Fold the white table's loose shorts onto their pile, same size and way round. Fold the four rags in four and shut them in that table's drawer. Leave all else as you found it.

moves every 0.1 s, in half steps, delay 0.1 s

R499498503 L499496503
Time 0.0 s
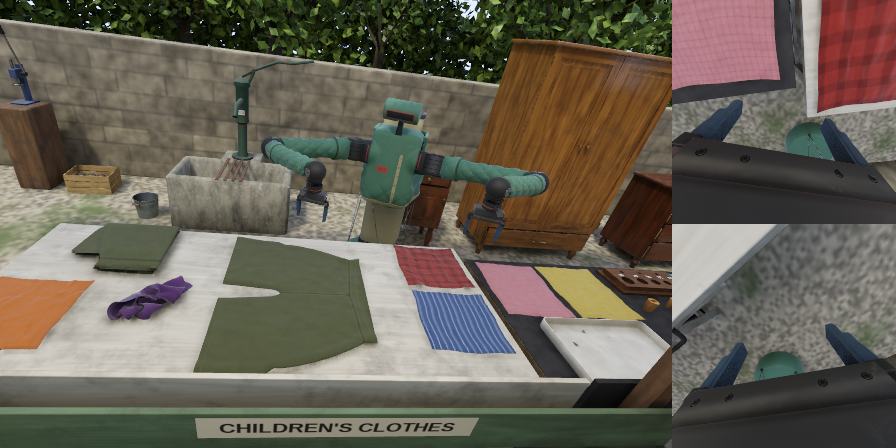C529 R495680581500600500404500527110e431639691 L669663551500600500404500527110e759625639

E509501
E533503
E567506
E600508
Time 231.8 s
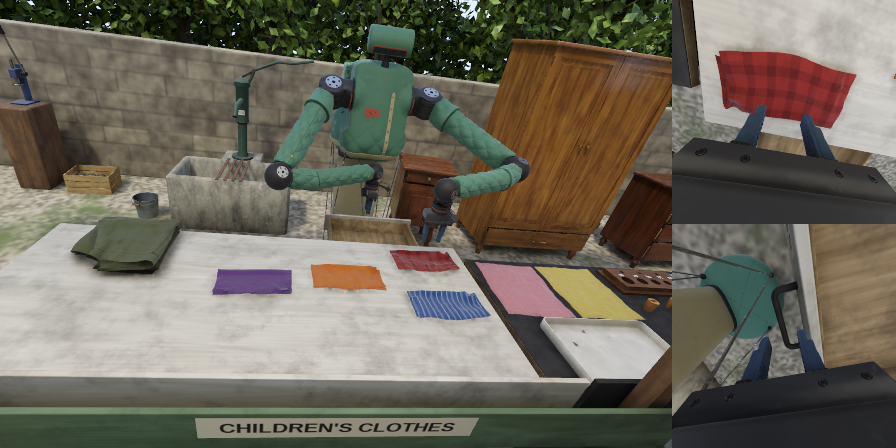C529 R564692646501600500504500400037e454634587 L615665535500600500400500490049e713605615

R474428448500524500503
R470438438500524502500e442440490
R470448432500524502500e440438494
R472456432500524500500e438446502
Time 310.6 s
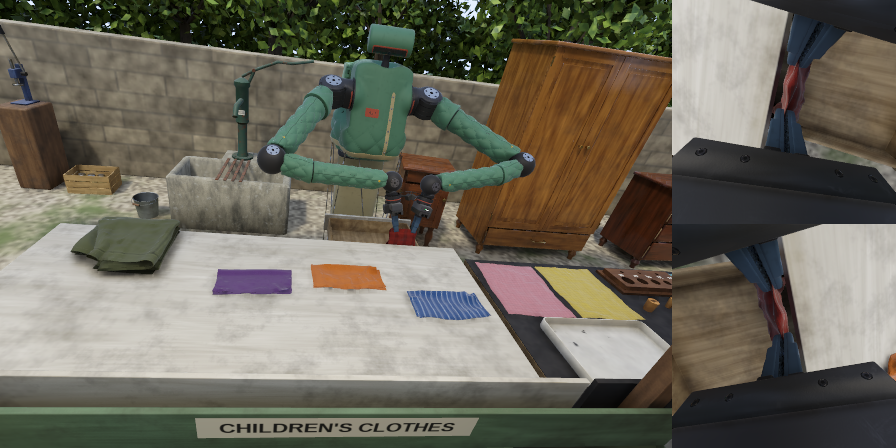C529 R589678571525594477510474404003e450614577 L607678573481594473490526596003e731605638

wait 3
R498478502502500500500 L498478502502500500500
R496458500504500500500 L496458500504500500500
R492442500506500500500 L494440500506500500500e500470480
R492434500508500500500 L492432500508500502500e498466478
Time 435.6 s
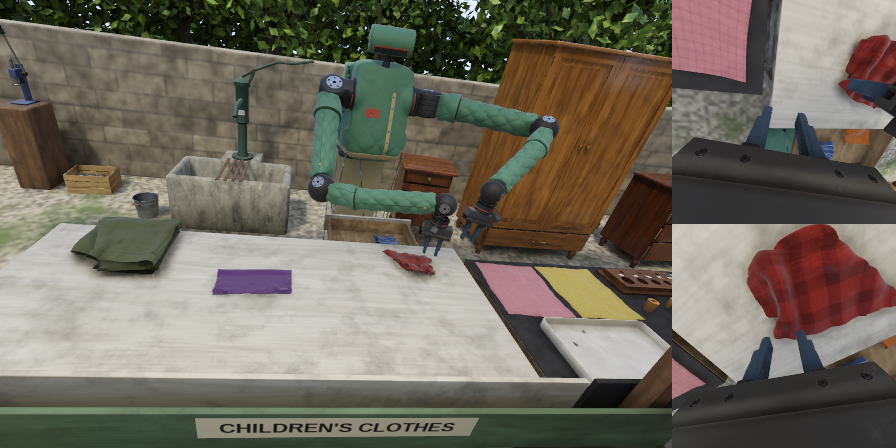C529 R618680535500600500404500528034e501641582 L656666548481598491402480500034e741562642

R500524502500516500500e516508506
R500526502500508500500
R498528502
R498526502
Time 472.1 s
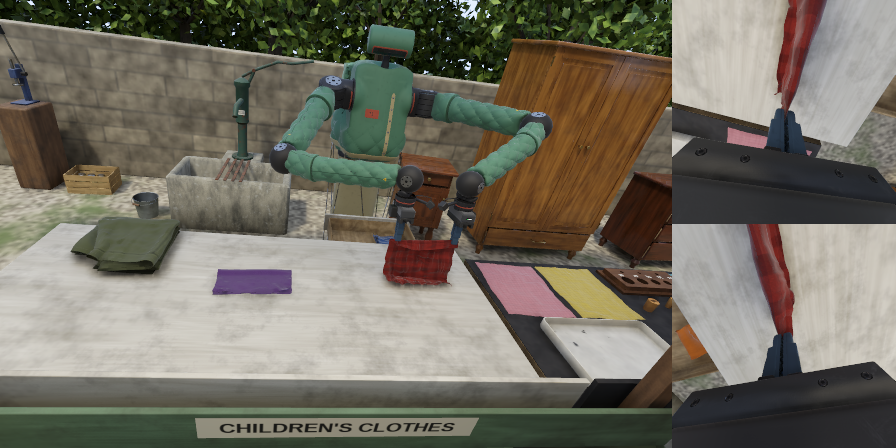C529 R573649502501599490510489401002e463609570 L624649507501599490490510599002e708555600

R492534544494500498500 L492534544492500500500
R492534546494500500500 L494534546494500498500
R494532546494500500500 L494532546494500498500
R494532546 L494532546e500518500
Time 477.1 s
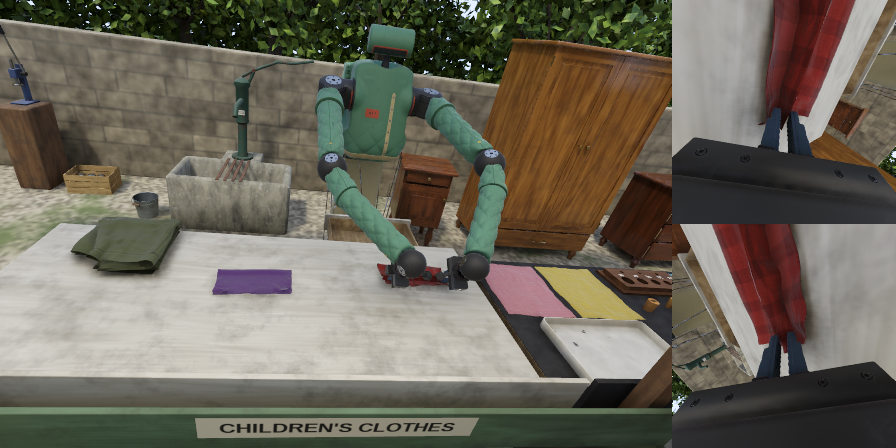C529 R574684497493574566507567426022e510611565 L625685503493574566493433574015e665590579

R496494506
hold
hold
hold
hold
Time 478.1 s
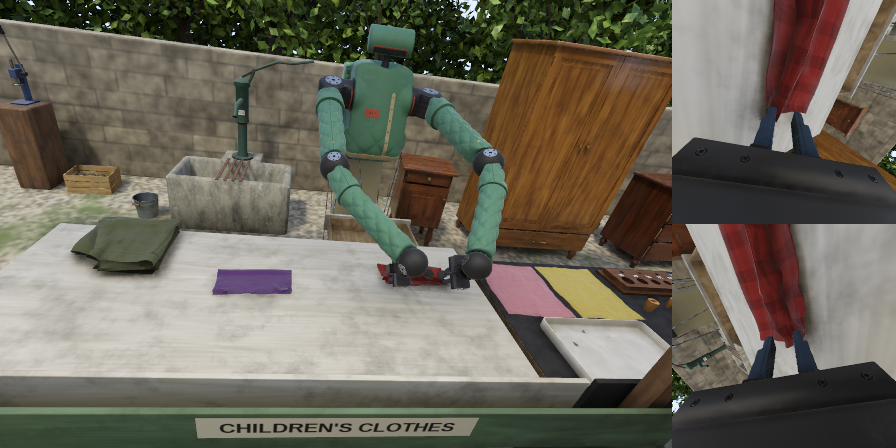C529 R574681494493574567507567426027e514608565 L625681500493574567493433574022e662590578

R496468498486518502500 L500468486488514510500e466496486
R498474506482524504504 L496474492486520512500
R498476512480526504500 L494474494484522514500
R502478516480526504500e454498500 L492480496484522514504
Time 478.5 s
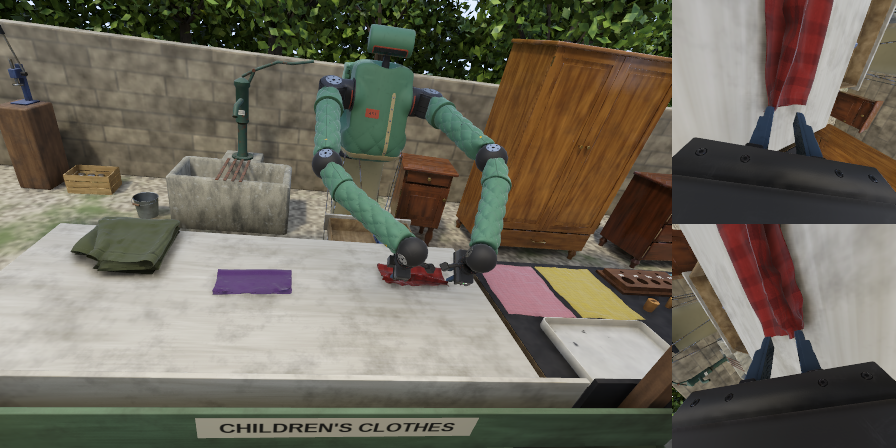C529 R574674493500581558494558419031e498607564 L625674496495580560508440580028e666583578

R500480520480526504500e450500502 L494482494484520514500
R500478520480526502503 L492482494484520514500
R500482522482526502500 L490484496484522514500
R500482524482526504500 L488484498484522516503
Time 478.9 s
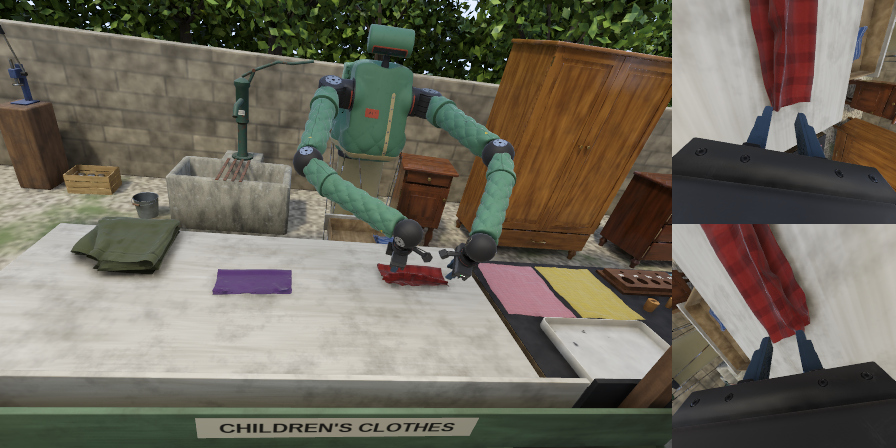C529 R575670496508590544476544414034e481607565 L623671494495586551527452584032e671579579

R502484526482526504500 L488486498484520516500
R504486526480526502504 L488486498484520514500e494502498
R504488524482526502500 L488488498484522514500
R502488524482526504500 L486490498484522514504
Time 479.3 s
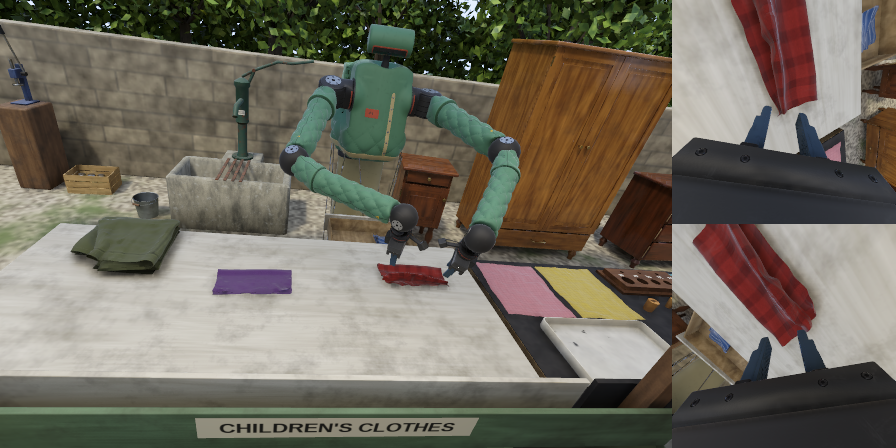C529 R575667501512595528458531415038e470609568 L621668493492591541545466583035e677576581

R504492524480526504500 L486494500484522514500
R504494522480526504504 L486494502484520514500
R506496520482526502500 L484494500484522514500
R508496518484526502500e494504504 L486496500486524510504
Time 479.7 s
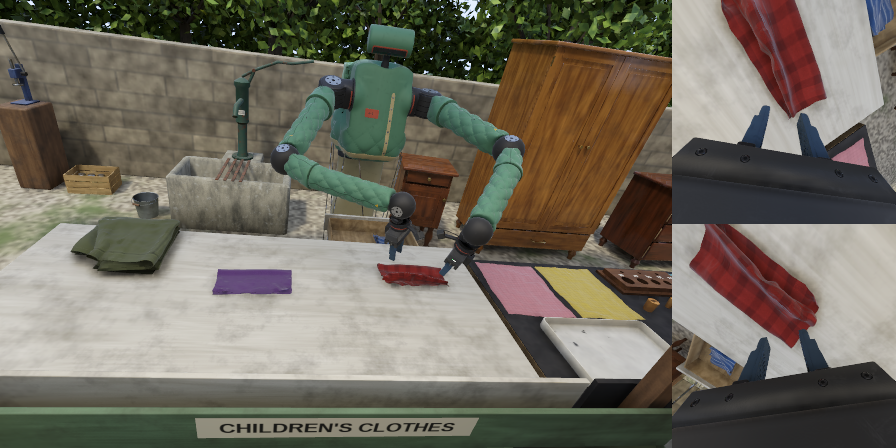C529 R576666506513598511441517421042e462609570 L618667493488594532561482577039e682576584

R510498518486528502500e500504502 L484498502490526506500
R510496518488530500504 L482496502492528502500
R514498518488530498500 L478496504492530502500e468506486
R518498518488530498500 L478496504490528502505e470504484
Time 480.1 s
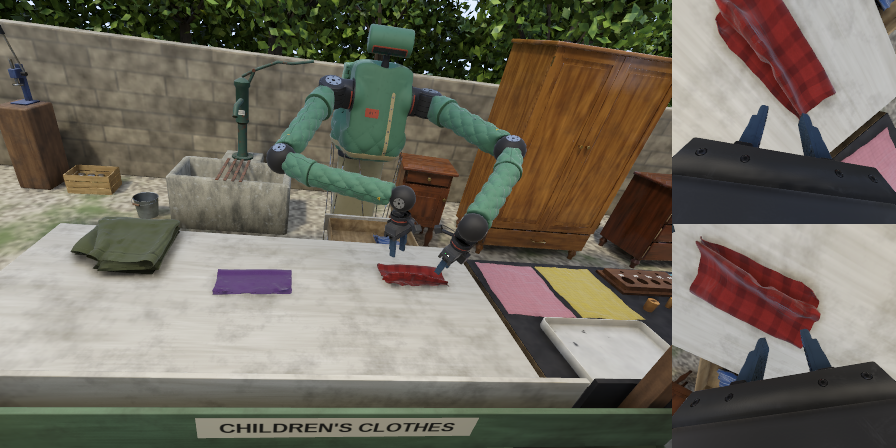C529 R579666509514599498425509435046e460610572 L614668492490596527577490564043e681575583

R522498518488530500500 L480496504490528502500
R526498518488530500505 L476498506492530502500
R528498518488530500500 L474498506492530502500
R528502518488530500500 L474500508492528502504
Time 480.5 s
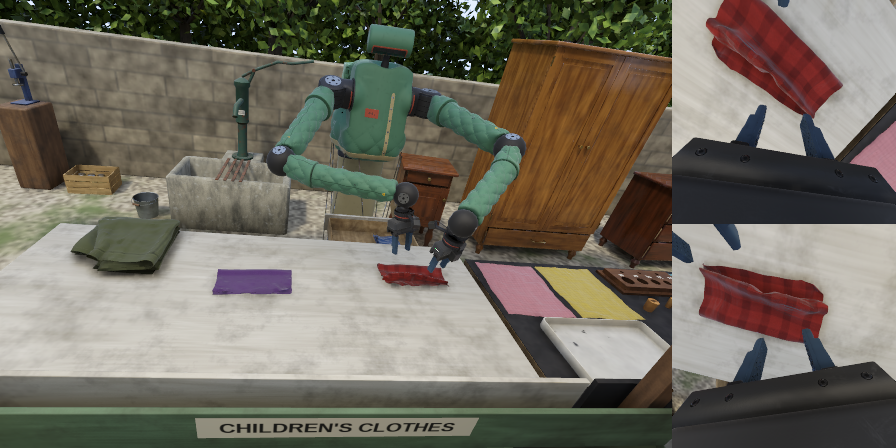C529 R583666512513598487413505450051e461612572 L610667493494597523587494548049e680574583

R530502518488530500500 L472500510490528502500
R532502518488530500504 L472498510490528502500e474506486
R534502520486530500500e542514496 L470498508492530502500
R534504518488528500500 L470498508492528502504
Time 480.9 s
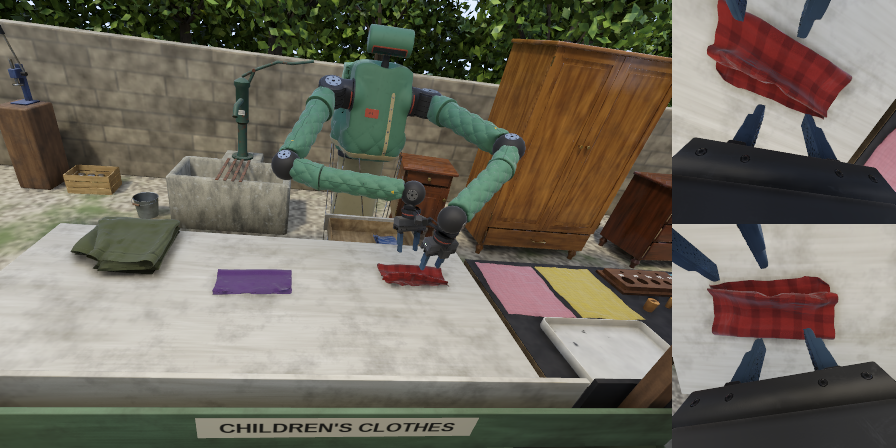C529 R591667516508596475403501474055e468617572 L604668494497599516597499526053e679573582

R528502514490524500500 L474500508492522502500
R518504510492518500500 L482500508494516500500
R510498506 L492496504498508500500
L496496502
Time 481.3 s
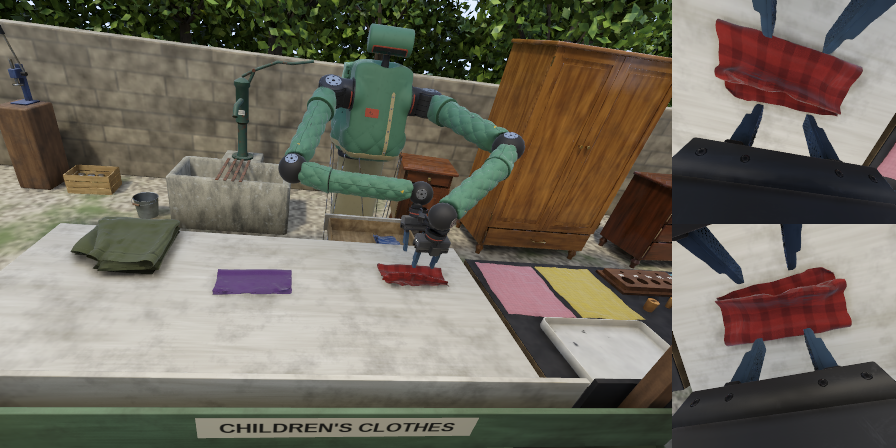C529 R596668519503594467401500490055e473619572 L599669496498599512599500511057e678573581

R498496502
hold
R498498502 L498498502
R496508498 L498506504498500500500
R496518494498500500500 L496516504496500500500
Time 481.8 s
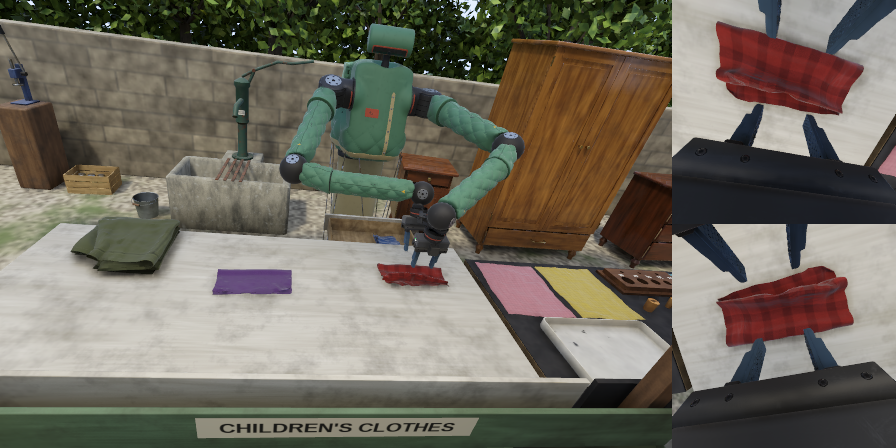C529 R596669519503594467401500490055e473619572 L599669495498599512599500510057e678574582

R494528492496500500500 L496528502494500498500
R494532490496500500500 L494534502492500498500
R494534492496500498500 L494536504492500500500
R496534494496500498500e506514504 L494534504494500500500
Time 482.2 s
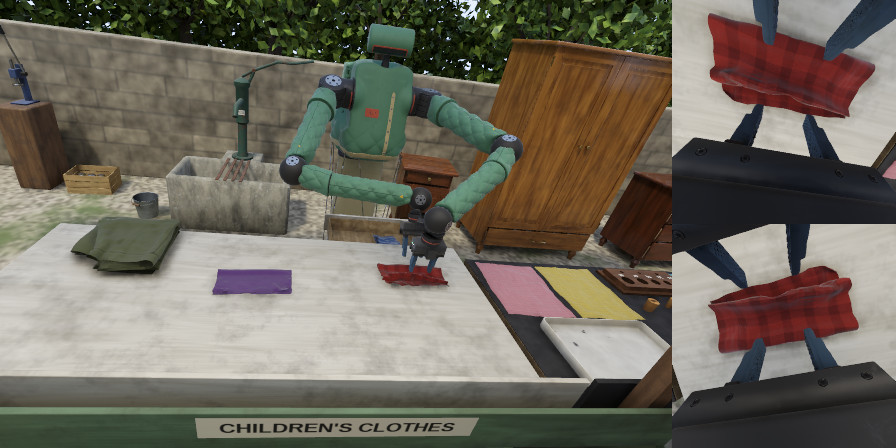C529 R595675516503594465401499490055e473621573 L598675496499600508599500510057e678576582

R498536498496500500500 L498534502494500498500e478528494
R498534498496500500500 L498536502494500498500e476526494
R498534502 L498536502496500500500e476532494
R498534502 L498536502e474536494
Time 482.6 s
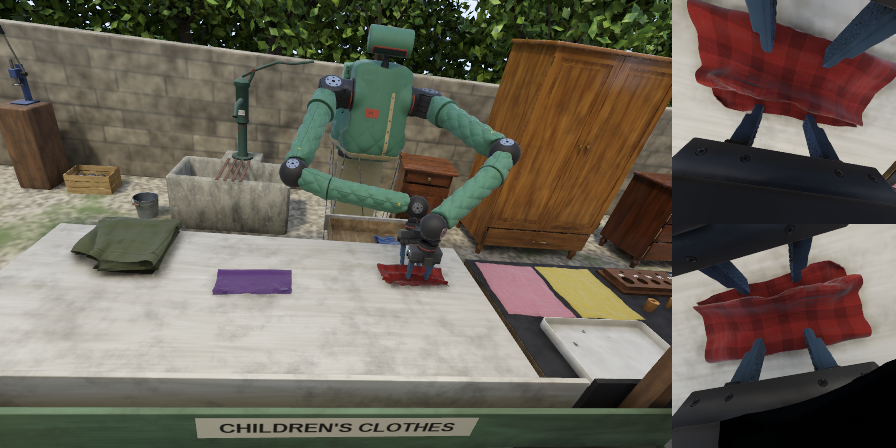C529 R595683515503593463401500490055e473624574 L597683496500600504599500510057e677580582

R500526502 L500528502
R500516502 L498518502
R498510504
L500506504
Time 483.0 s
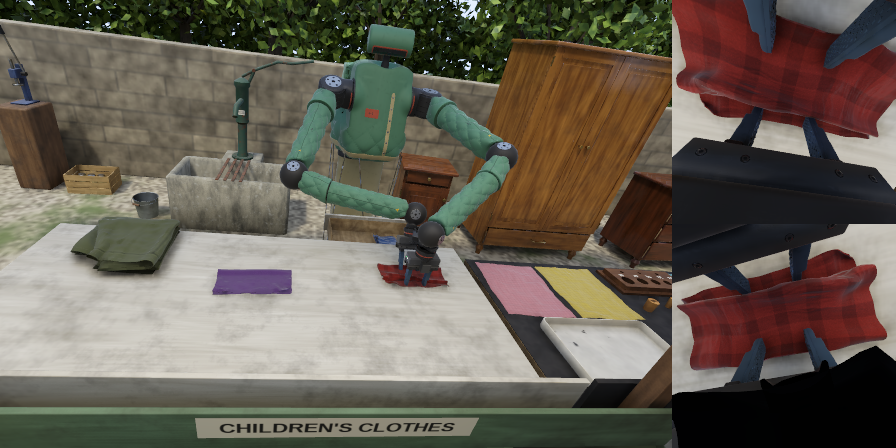C529 R595688515504592462401500490055e473627576 L597689496499600503599500510057e675583582

L500506502
hold
R498508502500500502492 L500506502502500500490
L500506504500500500490
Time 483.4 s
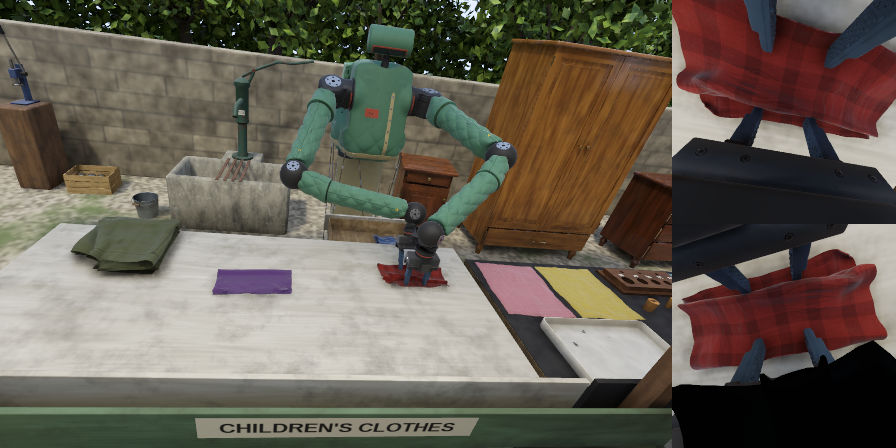C529 R595688515504592462401500490055e473627576 L597689496500600503599500510057e675584581

R498508504502500500492 L500506504500500500490
hold
R498508504502500502493 L498506504502500500493
hold
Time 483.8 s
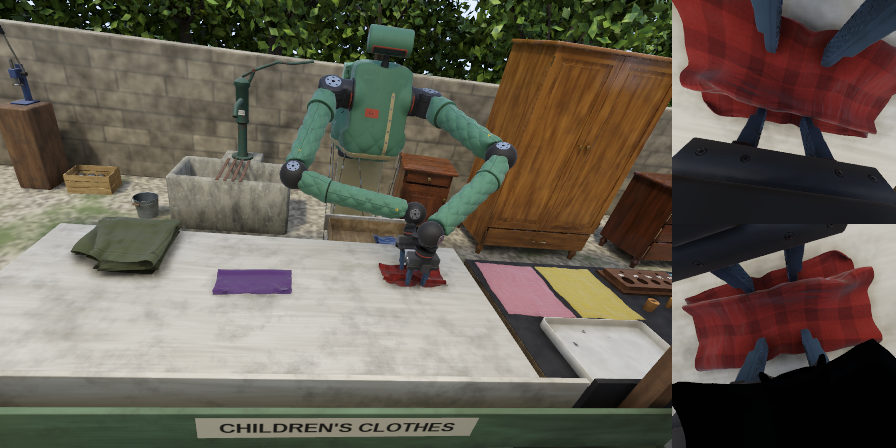C529 R595688515504592462401500490041e473627576 L597689496500600503599500510047e675584582

hold
hold
R498506504500500500492 L500506506500500500492
hold
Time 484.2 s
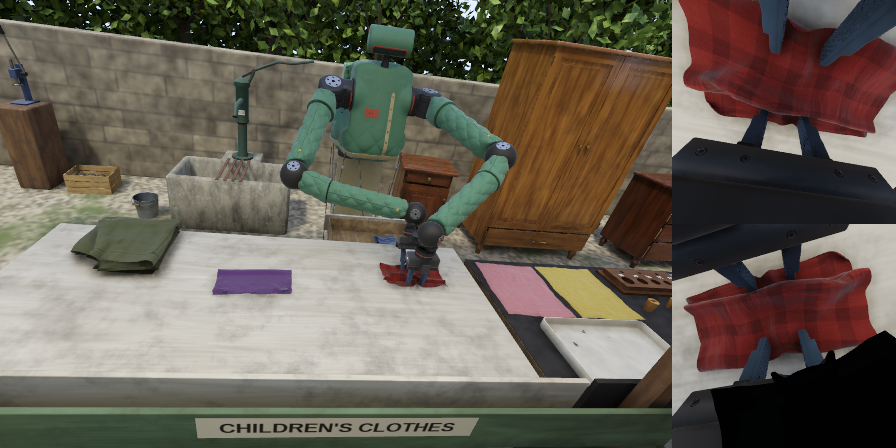C529 R595688515504592462401500490033e473627576 L597689496500600503599500510033e675584582

R496506504502500502493 L500506506500500500494
hold
R498506504500500500492 L500504506502500500492
hold
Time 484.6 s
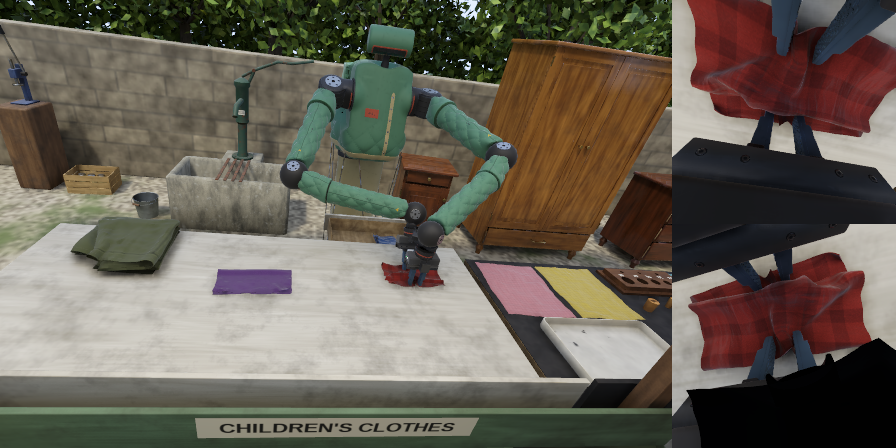C529 R595688516504592462401500490019e473627576 L597689496499600503599500510019e675584582

R496506506502500502493 L498504506500500500493
R496504506
hold
R498504504500500500493 L500504506502500500494
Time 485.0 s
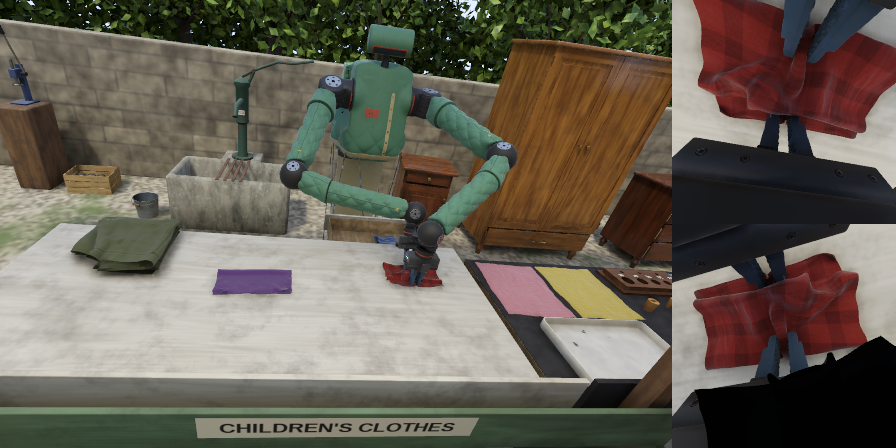C529 R595688516504593462401500490013e473627576 L597689496499600503599500510013e676584582

R498504504500500500493 L500504506502500500494
R496504504500502502495
R496504504502502502495 L498504504500500500495
R498504504502500500495
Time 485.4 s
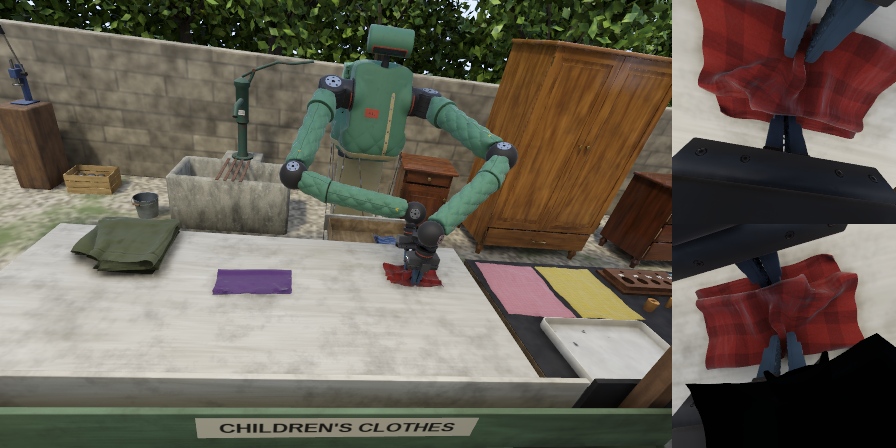C529 R595688516503592462400500490011e473627576 L597689496499600503599500511003e676584582

hold
hold
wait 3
R498492502 L498492504
R498482502 L498480504
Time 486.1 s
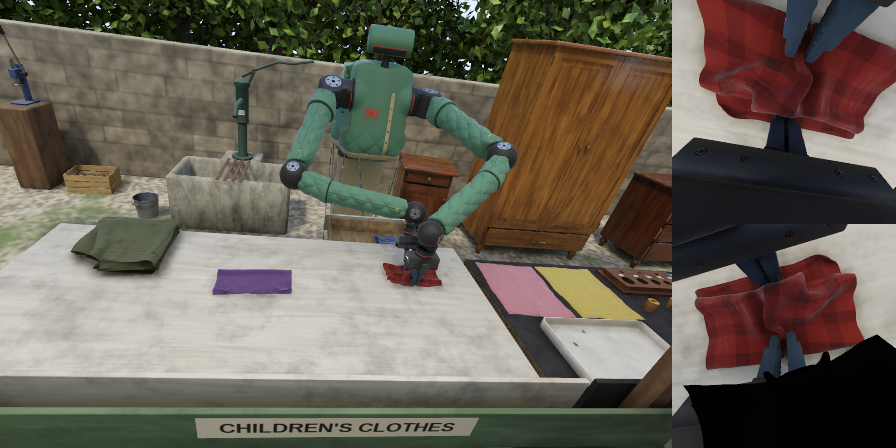C529 R595688516504593462400500490010e473627576 L597689496499600503599500510003e676583582

R498468502 L500466502502500500500
R498458504502500500500 L500456504e490488494
R500454504 L498450504e488484492
R500456504 L498452502502500500500e486488492
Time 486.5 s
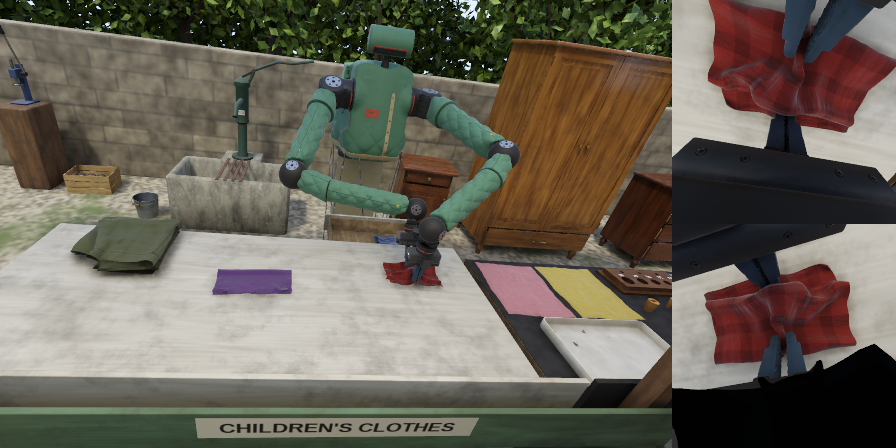C529 R595682516504593463400500490009e472624575 L597682497499600504599500510003e678578582

R500466502 L500464502
R498474500 L500472502
L500484502
R500494502 L498494502
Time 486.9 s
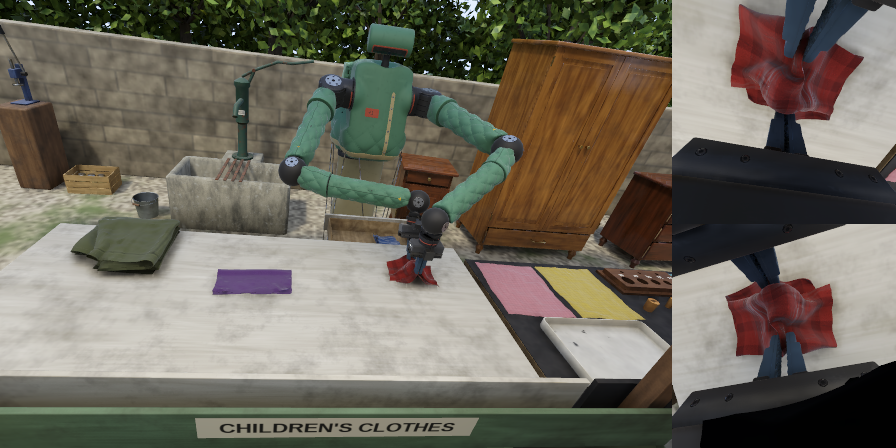C529 R595676516504593464400500490009e472622574 L597676497499600505599500510003e679576582

hold
hold
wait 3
R500498500
hold
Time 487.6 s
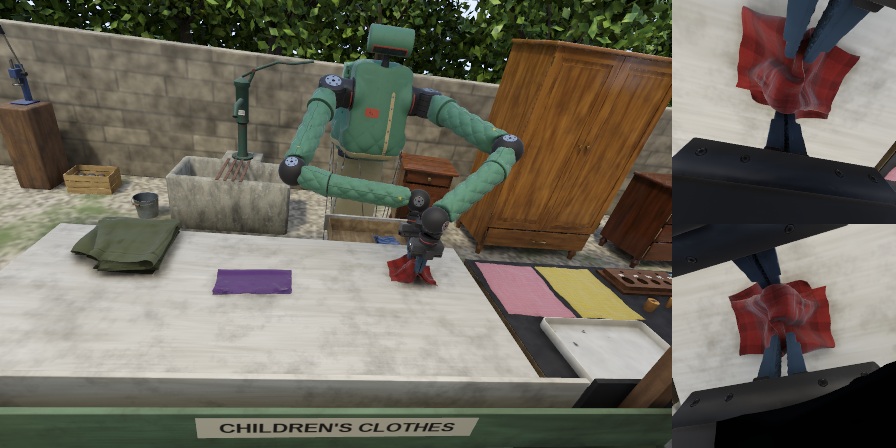C529 R595675516504593464400500490009e472622574 L597676497499600505599500510003e679576582

hold
hold
R498480504500498502500 L500478502
R498460504500496502500e504480488 L500458504500496500500
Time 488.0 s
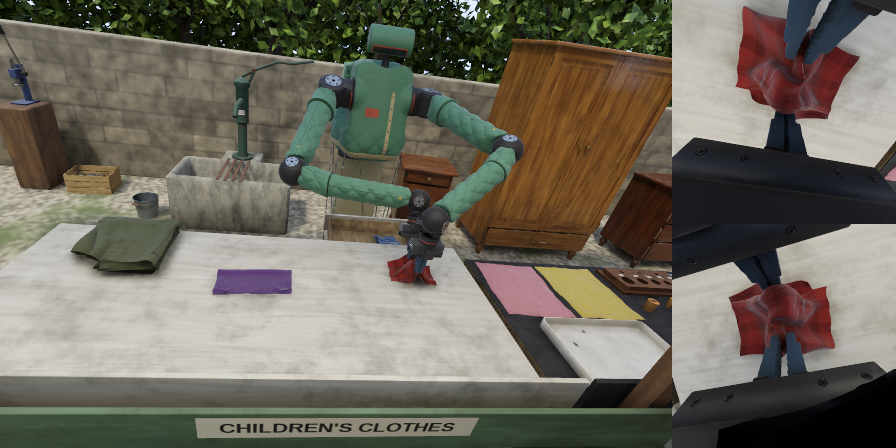C529 R595674516503593464401500490009e472621573 L597674497499600505599500510003e679575582

R496446508502494500500e500474486 L500444506500494500500
R496440512502492500500 L500442512500492502500
R494442518500484502500 L504442518500484502500e508482502
R492446524500476504500 L508446528502474504500e518482508
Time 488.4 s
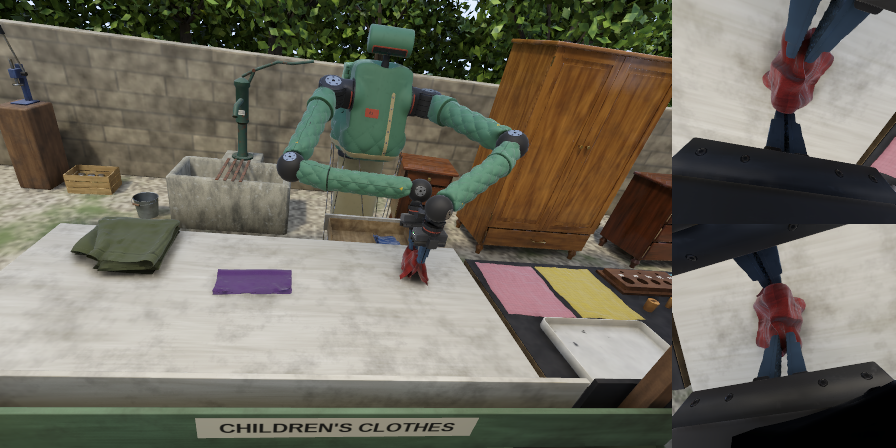C529 R594663518505593464402499482009e469615571 L598663499498600505598501518003e684569584

R490454530502472506500 L508452536502470504500
R490464536502470506500 L510462542502470504500
R490474536502470504500 L510474544502470506500
R490484534500472504500 L510484542502472506500
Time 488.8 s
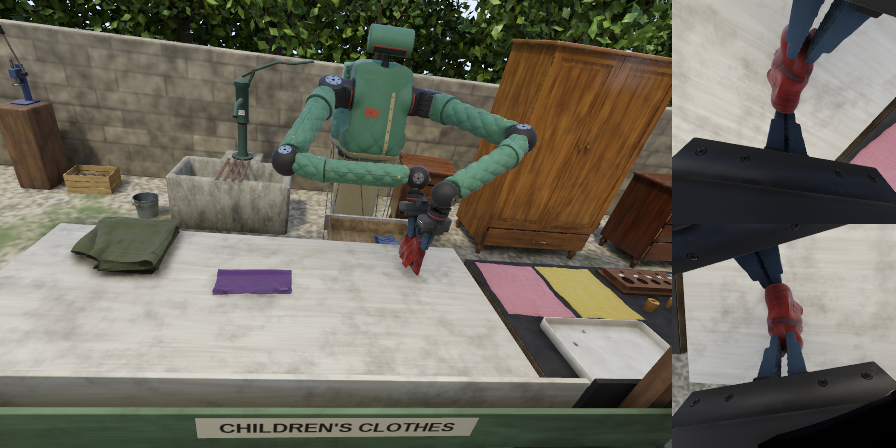C529 R592655525510594467408496461009e464610570 L600655507493600505592505539003e693565589

R490490534500470504500 L508490544500470504500
R492490532498470504500 L506492544500470504500e524502516
R490492532498470504500e482486500 L508492544500470506500e526500518
R490492534498470504500 L506490546500472506500
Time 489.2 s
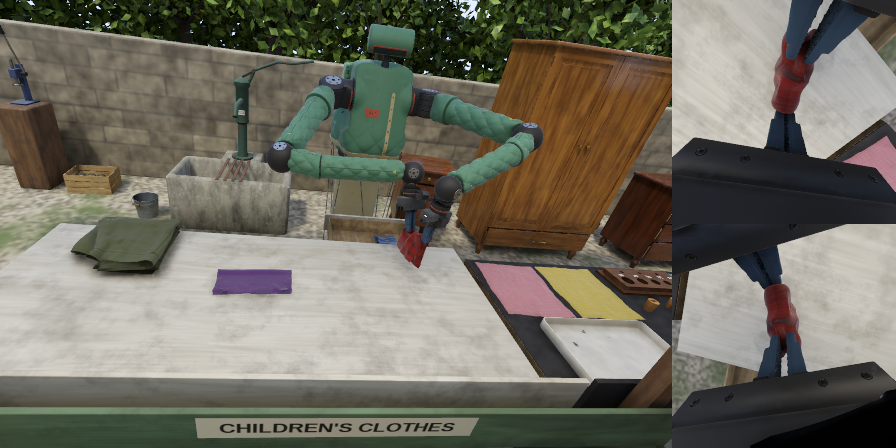C529 R591653532514594468419492441009e459607571 L602654516488599503580508559003e701564595

R492492532500472504500 L506492546500472504500
R490494534500470504500 L506496548500470504500
R490494534498470502500 L504494548500470506500
R492496534498470502500 L504494548500470506500
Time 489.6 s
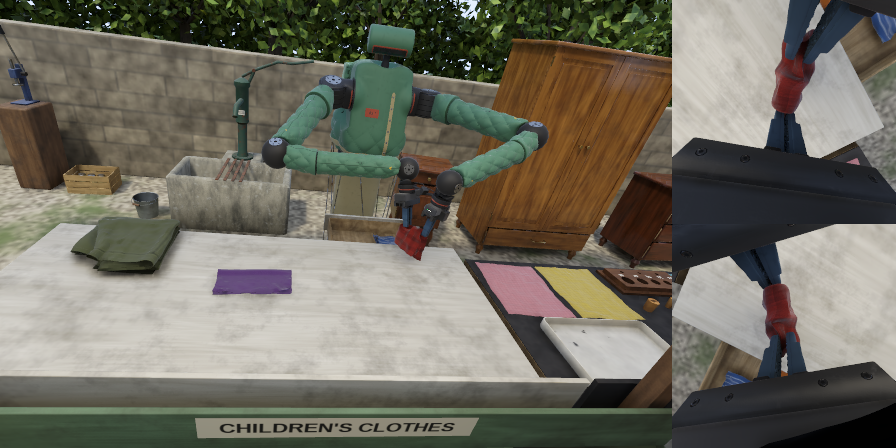C529 R589652539518594471435489425009e454605572 L604653526484599499565511575003e709564601

R492498534498472504500 L504496550500470504500e520504518
R494496536498472504500 L504498550500472504500e522502520
R494496534498472504500 L504496550498472504500e520506520
R496498534498470504500 L502498554498472504500e522510522
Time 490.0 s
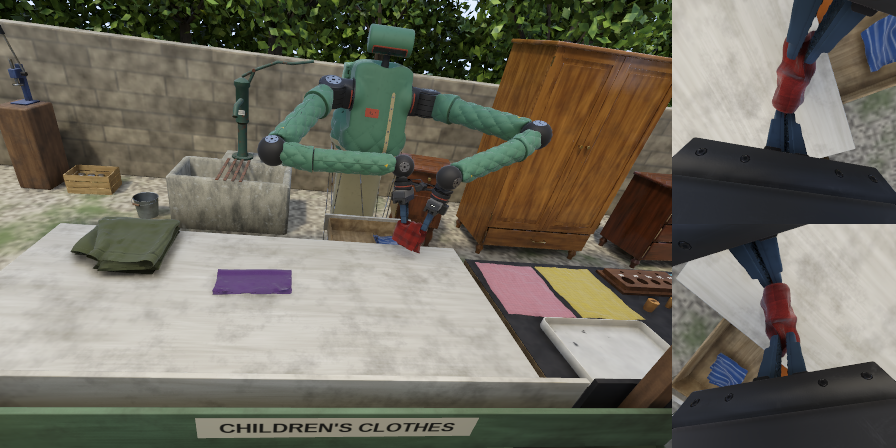C529 R588652545521594473451487414009e451603572 L605652535482598495549513586003e714563606

R496500536498470506500 L502500554498470506500e524508524
R494502538498472506500 L500502556498470506500e522514524
R496500536498472504500 L502500556498472504500e522512524
R496502536498472504500 L500502556498472504500
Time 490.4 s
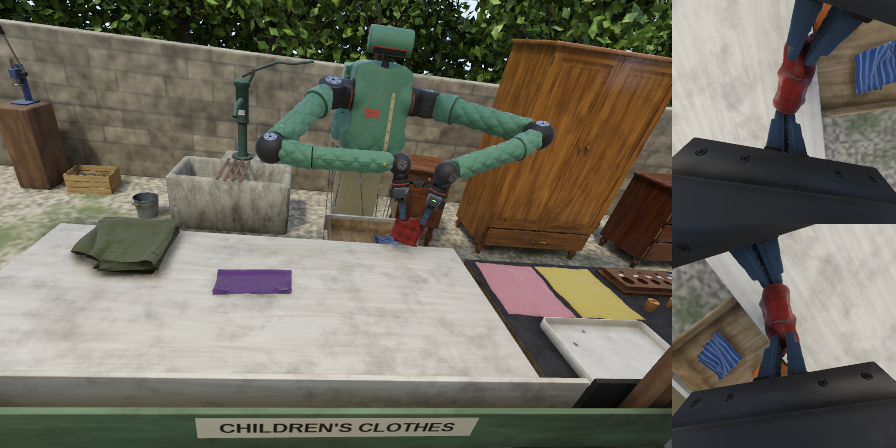C529 R588652554524594477474483405009e449600572 L606653548480597488526517595003e723564614

R494508538498472506500 L500506556498472504500
R494504536498470504500 L498504556498472506500
R496506538498472504500 L498508558498472506500
R498512542498476504500 L498512556498476504500
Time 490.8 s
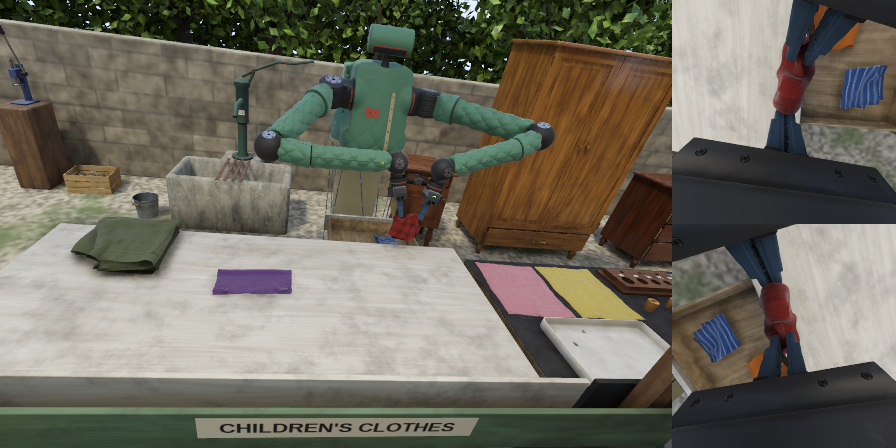C529 R587655562525595481496481402009e447600573 L606655561479596482504519598003e728568621

R498524544496482504500e504508500 L498524556496482502500
R498538544494486502500e504516504 L496538556496484502500e508530510
R496548534494488502500 L496548542494488502500e500534506
R496550518494492502500 L498550520494492500500
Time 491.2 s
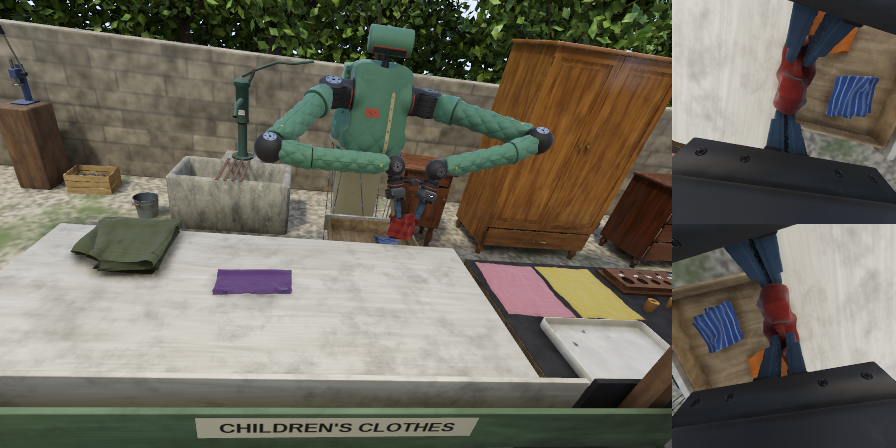C529 R587661569525595480507478403009e448601573 L606661570480595477492522597003e730572624

R498556508494496500500 L498556508494496500500
R500558502494500498500 L498558502494498500500
R498552502494500500500 L498552502494500500500
R498536502 L498536502494500500500
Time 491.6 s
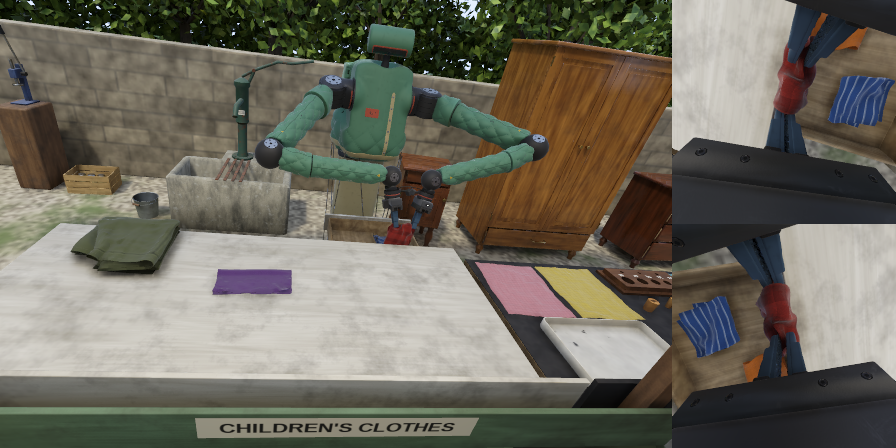C529 R587675571525594476510473404009e448610576 L606675572480594472490526596003e729582625

R498518502498500500500 L498518504
L498504504
hold
hold
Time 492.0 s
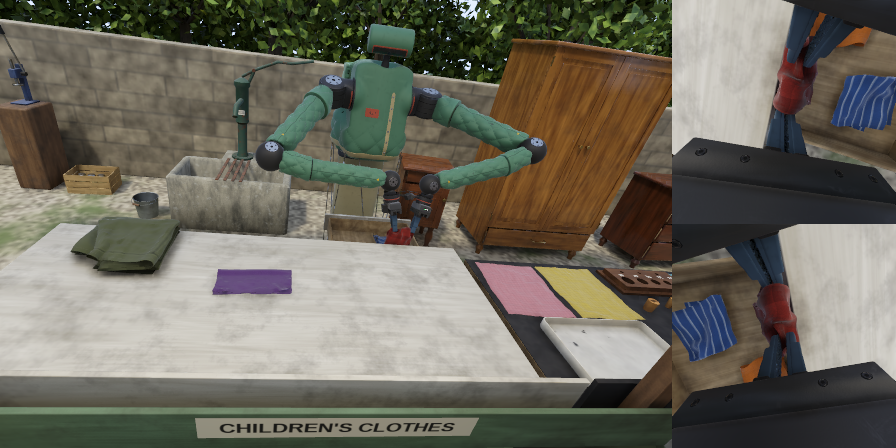C529 R587678571525594476510472404009e448611577 L606678572480594471490528596003e729584625

hold
R498498502
hold
hold
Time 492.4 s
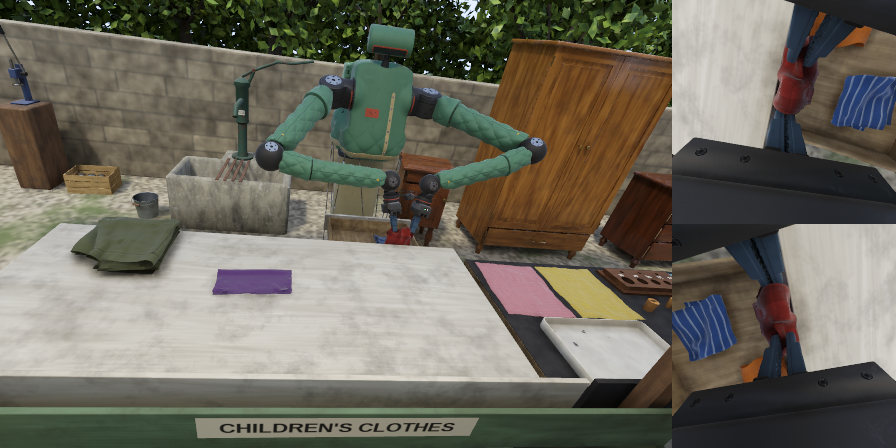C529 R587678571525594476510472404009e448611577 L606678572480594471490528596003e729584625

hold
hold
hold
hold
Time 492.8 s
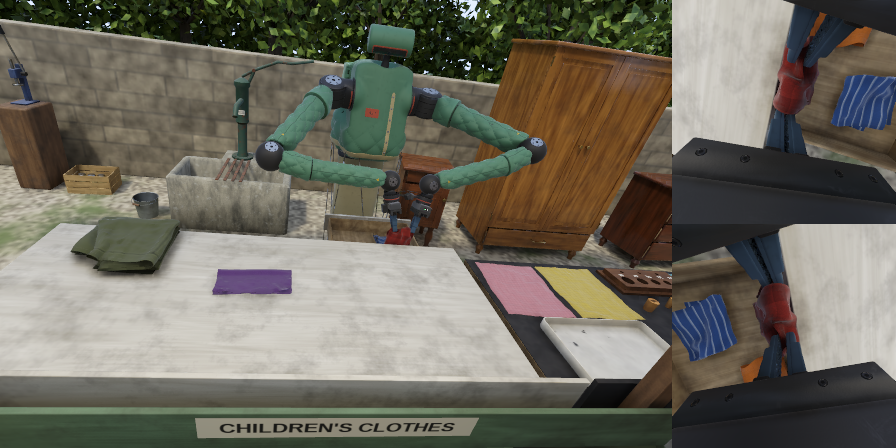C529 R587678571525594476510472404009e448611577 L606678572480594471490528596003e729584625

hold
hold
hold
hold
